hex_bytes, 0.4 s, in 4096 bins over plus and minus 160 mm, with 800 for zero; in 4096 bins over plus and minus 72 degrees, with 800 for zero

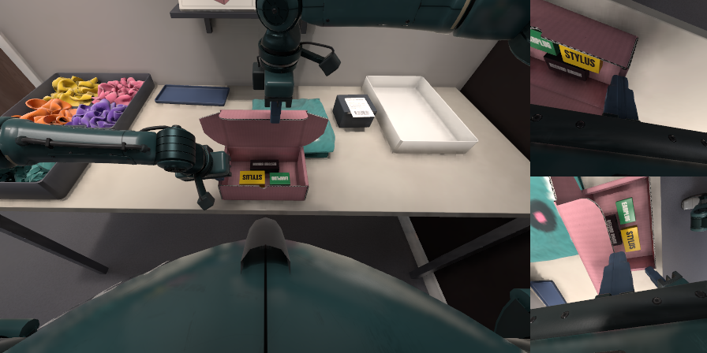R 22 287 390, -1 99 13, -1 13 -99, 0. L -120 444 349, 15 89 43, -99 17 -1, 0. Base. Head 0 52. Camera 530, 0 79 62, 100 0 0

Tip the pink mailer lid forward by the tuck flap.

804826985800800800FFE800800800800800800FFC800800800800800
